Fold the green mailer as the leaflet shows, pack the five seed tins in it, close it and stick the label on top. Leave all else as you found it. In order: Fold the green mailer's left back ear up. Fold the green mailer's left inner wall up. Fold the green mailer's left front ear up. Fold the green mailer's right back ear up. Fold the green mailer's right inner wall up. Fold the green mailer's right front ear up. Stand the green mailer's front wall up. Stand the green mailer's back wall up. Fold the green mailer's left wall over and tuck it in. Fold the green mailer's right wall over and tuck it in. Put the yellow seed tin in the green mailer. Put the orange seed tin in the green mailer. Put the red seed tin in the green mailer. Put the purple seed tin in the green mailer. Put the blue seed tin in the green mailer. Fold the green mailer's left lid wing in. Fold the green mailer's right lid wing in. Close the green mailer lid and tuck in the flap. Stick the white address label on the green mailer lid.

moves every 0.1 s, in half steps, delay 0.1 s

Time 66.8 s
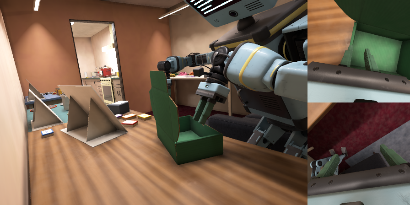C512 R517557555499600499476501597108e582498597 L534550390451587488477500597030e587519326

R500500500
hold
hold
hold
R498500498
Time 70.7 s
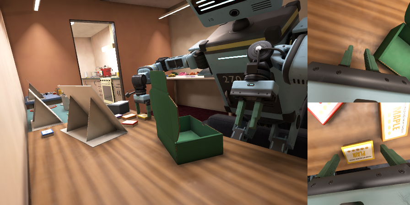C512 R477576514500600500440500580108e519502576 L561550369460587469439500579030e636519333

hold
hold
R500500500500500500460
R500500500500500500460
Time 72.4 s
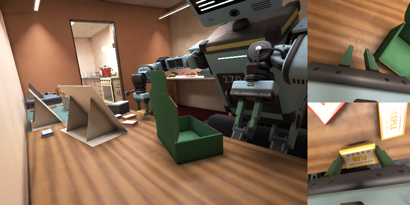C512 R478569514500600500440500580079e520500577 L561550369460587469439500579030e636519333

R520426469500488500500
R535452446500476498500
R549478427502468498500
R555492417500466500500
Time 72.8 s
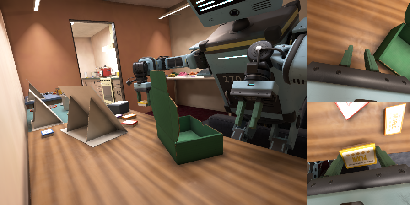C512 R483555505500600500431500572079e518499576 L561549370460587469439500579030e636519333

R557498415500464500500e457510453
R557498415500464500500
R556496413498466500500
R557498415498466498500
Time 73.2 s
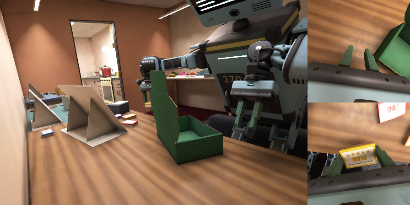C512 R496554487499600500414499551079e509502565 L561550369460587469439500579030e636519333

R557498415500464498500
R555498415500464500500
R554498413498466500500
R552498411498466500500e468508398
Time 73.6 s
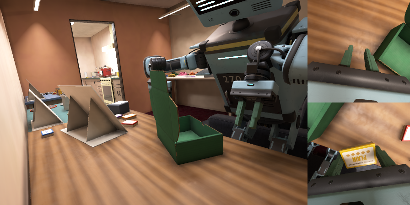C512 R508553468500600500403500526079e499507547 L561550369460587469439500579030e636519333

R542500406500464500500
R534500404500464500500
R528502402500464498500
R526502403500466500500
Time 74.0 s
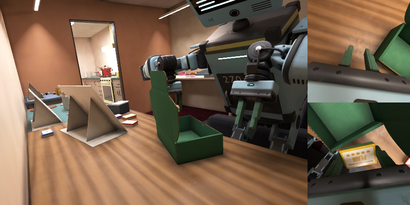C512 R518553445500600501400500496079e493509517 L561549369460587469439500579030e636519333

R524502411498468500500
R519500425498474500500
R511500457498484500500
R503500486
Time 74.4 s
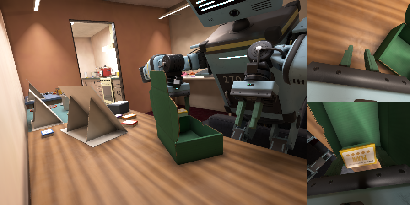C512 R522554430500600501403500478079e494510502 L561550369460587469439500579030e636519333

hold
hold
R500532500e502508502
R500564500
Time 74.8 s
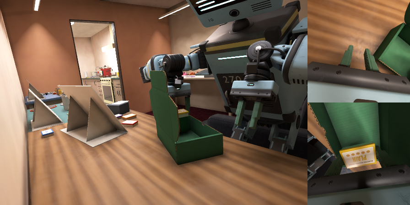C512 R522554429500600499403500477079e494510501 L561549370460587469439500579030e636519333

R500584502
R500586502
R502574500
R502554500500500500514
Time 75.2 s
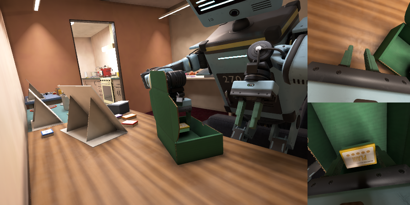C512 R522574429500600500403500477079e496520502 L561550369460587469439500579030e636519333

R500528500500500500511
R500510500
hold
hold
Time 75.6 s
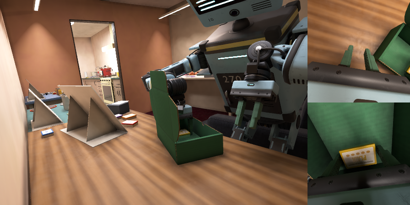C512 R522578429500600500403500477090e497522502 L561550369460587469439500579030e636519333

hold
R500466500
R500430500e490462495
R498408502e488450495
R498406508500500500505e490452501
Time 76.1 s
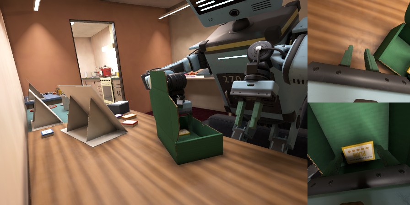C512 R522570429500600500403500477090e496518502 L561550369460587469439500579030e636519333

R490422533500496500500e488458531
R482446565502494500509
R478474589502492500500
R476494597500490500506
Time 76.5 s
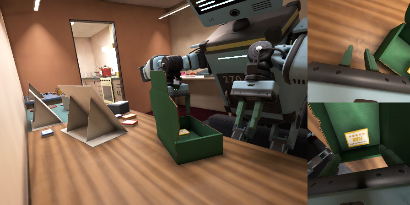C512 R520554436500600500403500474101e493509509 L561550369460587469439500579030e636519333

R472502598500488500500
R468504596502488500500
R458506590502490498500
R447504585500490498500
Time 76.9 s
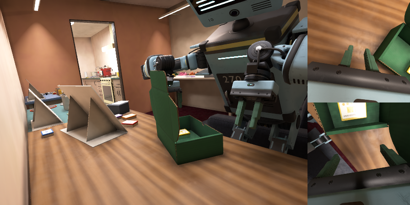C512 R512553460500600500406500465107e496508538 L561550369460587469439500579030e636519333

R435504580500490500500
R429506574502490500500
R427504572502490500500e532478566
R427504572502488500500
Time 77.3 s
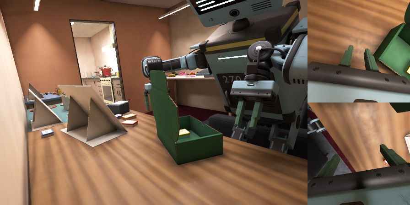C512 R500554475500600500409500459107e501506552 L561549370460587469439500579030e636519333

R425504573500488502500
R427506572500490500500
R427506572500490500500
R427504572500490502500
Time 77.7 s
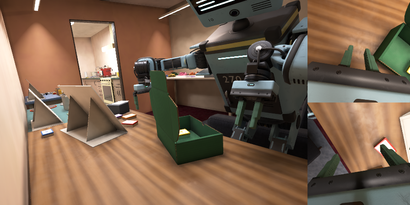C512 R482555493501600500413500451107e510502566 L561549370460587469439500579030e636519333

R429504572502490502500
R427504574502490500500
R427506572500490500500
R430506570500490500500
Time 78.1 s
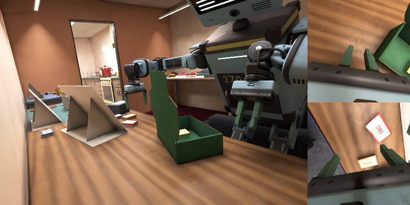C512 R468556507500600500417500445107e513501570 L561549369460587469439500579030e636519333

R434504566500490500500
R442502557500490502500
R468502532
R489502509
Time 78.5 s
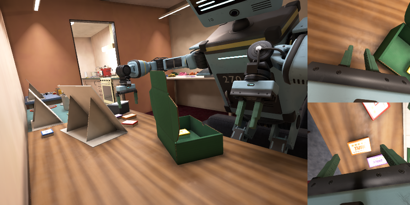C512 R454557521501600499421500439107e513501571 L561550369460587469439500579030e636519333

hold
hold
R502526496502498500500
R502554496
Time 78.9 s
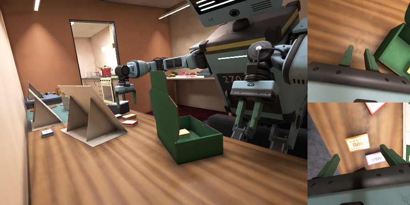C512 R453557522500600500421500438107e513502571 L561550369460587469439500579030e636519333

R502572496500498500500
R502576498
R502566498e493506492
R500550498e493502492
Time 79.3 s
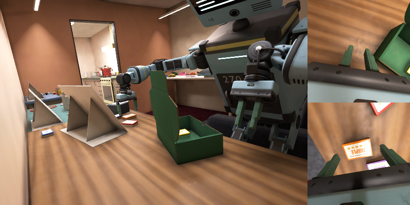C512 R453571522500600500422500437107e513504570 L561550369460587469439500579030e636519333

R498526500e496502496
Re498504498
hold
R502500500500500500460
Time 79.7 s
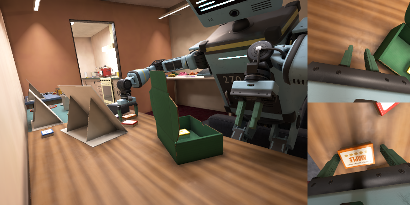C512 R453578522500600500422500437107e512505569 L561549369460586469439500579030e636519333

R502500500500500500460
R500500500500500500460
R500500500500500500460
R500500500500500500460
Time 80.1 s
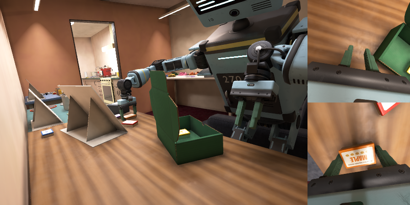C512 R453578522500600500422500437079e512505569 L561550369460587469439500579030e636519333

R500500500500500500490
R500500500500500500490
R500500500500500500490
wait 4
R500466500
R500430498
R502406496
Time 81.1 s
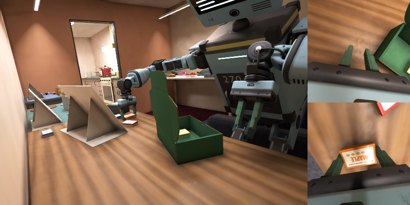C512 R453576522500600500422500437079e512504569 L561550369460587469439500579030e636519333

R511406489
R532428468500504500500
R554456445500508500500
R568480432500510500500
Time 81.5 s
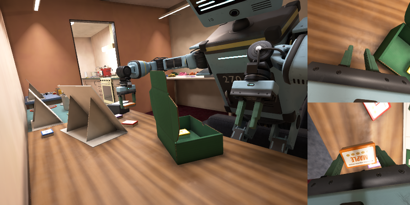C512 R458556517499600500421499439079e514501571 L561550369460587469439500579030e636519333

R573492424500510498500
R575498425500510498500
R575498427498510500500
R575498427498510500500e480502475
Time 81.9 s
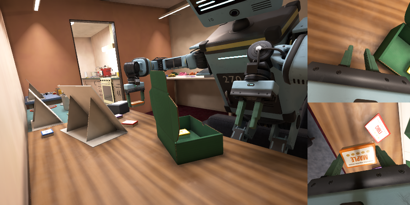C512 R474554501499600500416500445079e511502568 L561550369460587469439500579030e636519333

R575498427500510498500
R575498427500510498500
R575500427500510500500
R573500426498508500500
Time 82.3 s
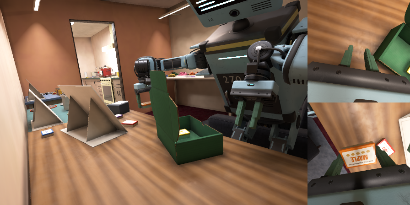C512 R488554487500600500413500451079e506503562 L561550369460587469439500579030e636519333

R575498425498510498500
R573498424500510498500e465510424
R571498424500510500500e467510414
R561498418500510500500e470512402
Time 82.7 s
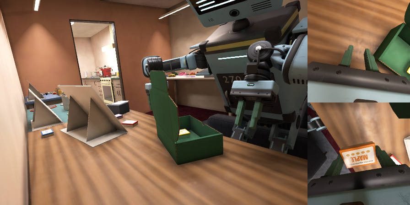C512 R505554470500600500410500457079e499506547 L561549370460587469439500579030e636519333

R550500411500510500500e472512396
R538500402498510500500e481508389
R530500400498510500500e491508387
R524500397498510500500e499506390
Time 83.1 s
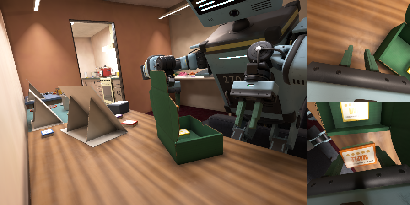C512 R517553448500600500406500465079e493509518 L561549369460587469439500579030e636519333

R524502397500510500500e505504392
R524500397500510500500e513502395
R524500401498510500500e520500399
R522500409498508500500e524500411
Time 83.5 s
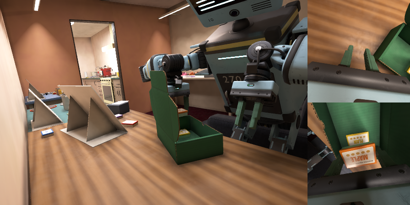C512 R522554426500600501404500473079e495509495 L561549369460587469439500579030e636519333

R519502423498506500500e523498427
R511500455498504500500
hold
R498500500
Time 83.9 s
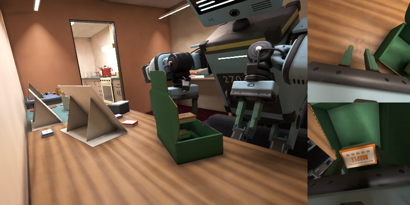C512 R526554413500600501403500477079e499509484 L561550369460587469439500579030e636519333

hold
R500500500
hold
R500516500
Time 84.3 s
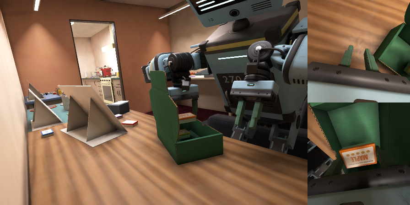C512 R526554412500600500403500477079e499509485 L561550369460587469439500579030e636519333

R500546500
R500574502
R500588502
R500580500
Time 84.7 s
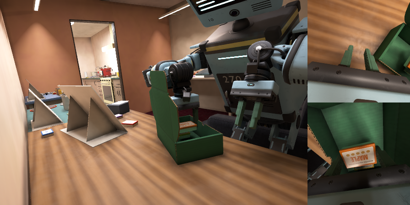C512 R525565413500600500403500477079e499514485 L561550369460587469439500579030e636519333

R502564500
R502542500500500502514
R500518500500500500511
hold
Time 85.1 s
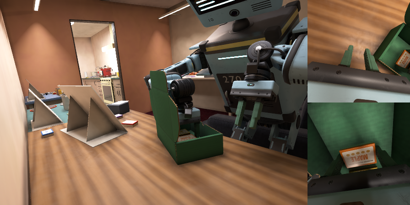C512 R526578413500600500403500477088e501522486 L561550369460587469439500579030e636519333

hold
R500500500
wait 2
R500466500e494476498
R500428500
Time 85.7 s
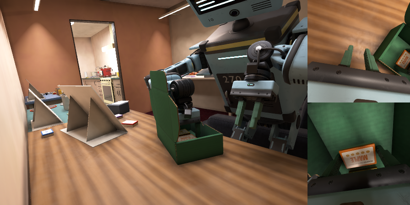C512 R526575413501600500403501477090e500520486 L561550369460587469439500579030e636519333

R498404502
R497404510500502500503
R490422539500508500500
R481448573502514500506
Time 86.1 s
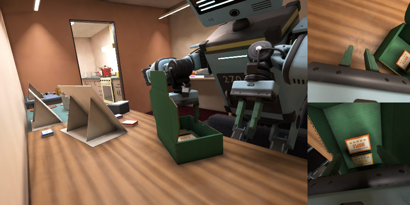C512 R525557414500600499402500478093e499512486 L561550369460587469439500579030e636519333

R476476593502518500500e474486589
R474494603500520500504e477490605
R473504605500520500500e485500609
R475504607502520500504e495504608
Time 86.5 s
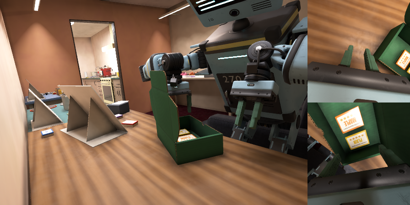C512 R520553435500600499400500491101e494509504 L561550369460587470439500579030e636519333

R475502605502518500500e503498610
R471502604502518500503e511494613
R464504600502520498500e519494615
R452504591500522500500e525488610
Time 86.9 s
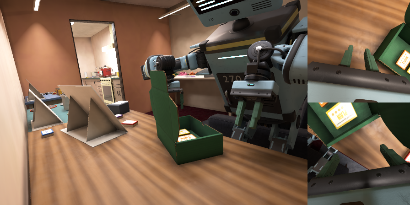C512 R513553460500600500400500508108e495508535 L561550369460587469439500579030e636519333

R433506574500520500500
R414506557502520500500
R405508544502520500500
R401508540500520500500
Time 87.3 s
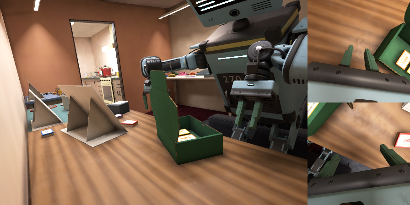C512 R495555474500600500403500523108e500506550 L561549369460587469439500579030e636519333

R401508540500520500500
R401508540502518500500
R399508540502518502500
R401508538500520502500e502494504
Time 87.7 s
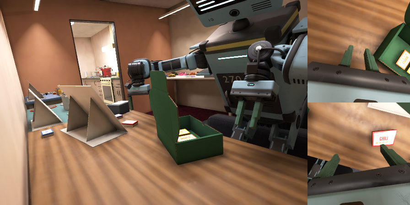C512 R474556482501600500407501537108e502506554 L561550369460587469439500579030e636519333

R410506536500518502500e498492498
R424504531500514502500
R457504517500508502500
hold
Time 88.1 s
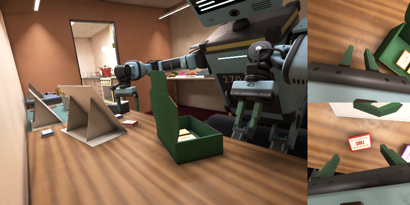C512 R459557489500600500411501546108e502505553 L561550369460587469439500579030e636519333

R498500498
hold
R500504498
R500526498
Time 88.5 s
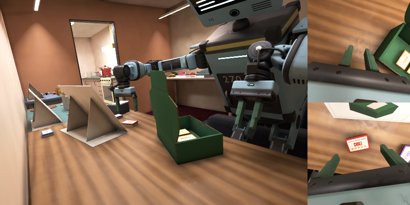C512 R458557489500600500412500547108e502505553 L561550369460587469439500579030e636519333

R500552496
R500572498
R500576498
R500566498
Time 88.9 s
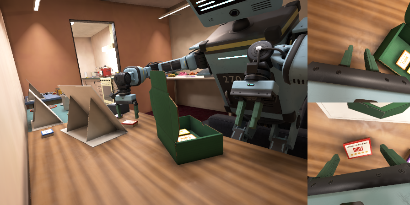C512 R458569488500600500412500547108e502509552 L561550369460587469439500579030e636519333

R500550500500500500500
R500528500
hold
hold
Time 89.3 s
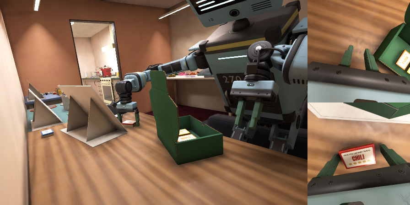C512 R458578488500600500412500547108e502512551 L561550369460587469439500579030e636519333

R500498500500500500460
R500500500500500500460
R500500500500500500460
R500500500500500500460
R500500500500500500460
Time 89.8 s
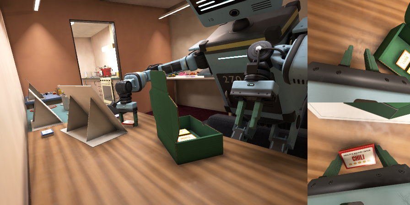C512 R458578488500600500412500547080e502512551 L561550369460587469439500579030e636519333

R500500500500500500490
R500500500500500500490
R500500500500500500490
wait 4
R500464500
R502426500
R506402498e498466506
